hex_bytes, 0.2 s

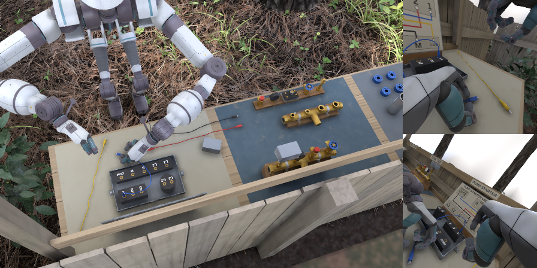R -385 1510 657, 34 88 -34, 64 -48 -60, 12, tips 24 35 133, 26 81 135, 9 55 93. L -274 1686 730, -64 74 21, 31 0 95, 7, tips 24 -38 133, 26 -78 135, 9 -54 92. Base. Camera 1701, 6 89 45, 100 -6 0

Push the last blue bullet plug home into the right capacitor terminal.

800800800800800800E488008008008008008008008008007F57E4826800800800F128007EC7FC80381C7FB800800800800800800
